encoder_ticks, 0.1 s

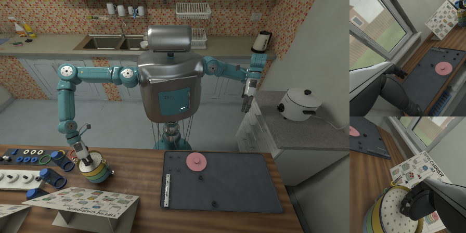R joints 63 108 -93 103 126 -24 -49, 313 -545 173, 1 0 -100, 96 27 1, 5, tips 16 36 124, 22 53 125, 4 58 125. L joints 15 67 32 136 94 -101 13, 319 340 401, 0 0 -100, -88 48 0, 96, tips 15 12 123, 21 -106 124, 4 -106 125. Torso joints 390. Base. Camera 834 -185 991, -65 17 -74, 26 97 0
2764,3278,986,3222,3485,1779,1486,5,16,36,124,22,53,125,4,58,125,2218,2807,2409,3594,3116,903,2202,96,15,12,123,21,-106,124,4,-106,125,390,0,0,2048

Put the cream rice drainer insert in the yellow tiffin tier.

2778,3254,939,3203,3511,1808,1448,0,18,51,119,20,41,120,4,52,122,2218,2807,2410,3594,3116,902,2201,96,15,12,123,21,-106,124,4,-106,125,390,0,0,2048
